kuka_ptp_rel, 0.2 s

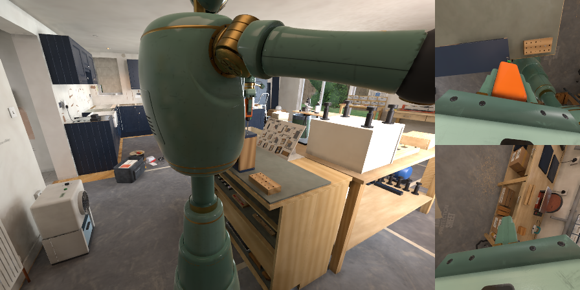R joints 53 71 -42 82 74 -97 -2, 488 -640 1329, 35 -50 -79, 47 -64 61, 0. L joints 72 56 -70 108 122 -119 70, 418 285 1279, 1 -1 -100, -35 -94 0, 42. Torso joints 622. Base. Camera -235 -637 1431, 41 85 -32, 90 -43 -1

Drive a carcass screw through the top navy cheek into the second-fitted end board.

L: PTP_REL {A1 -0.13, A2 0.06, A3 0.07, A4 -0.14, A5 -0.13, A6 0.09, A7 -0.27}
L: GRIP(31.8)
